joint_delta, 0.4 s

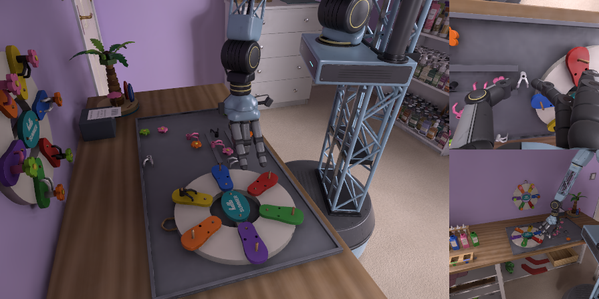R joints -33 38 15 125 -16 15 -49, 410 401 67, -3 10 -99, -33 94 10, 27, tips 0 -26 175, 30 116 165, 0 24 178, -30 125 157. Torso joints 517. Camera 417 1153 579, 5 -82 -57, -100 -6 1

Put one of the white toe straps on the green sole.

R489532487494493471505501t500500500i500506494m500500500r500500500
